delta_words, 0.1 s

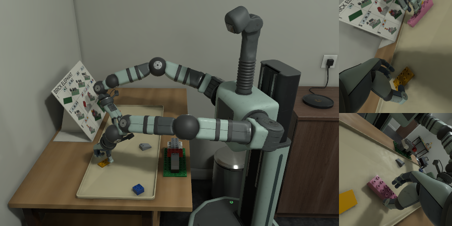R -255 758 1265, 0 100 1, 68 0 -74, 41, tips 13 12 105, 20 66 105, 5 66 105, -8 34 56. L -275 782 1027, 0 100 0, 77 0 -64, 27, tips 13 -12 90, 13 -67 91, 5 -37 62, -8 -34 56. Base. Camera 1586, 0 48 88, 100 0 0

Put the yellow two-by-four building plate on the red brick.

R right 0 open 1t500499500i500500500m500500500r500499500 L down 2 tipaway 0 close 1t500500500i500500500m500500499r500500499 B500500500
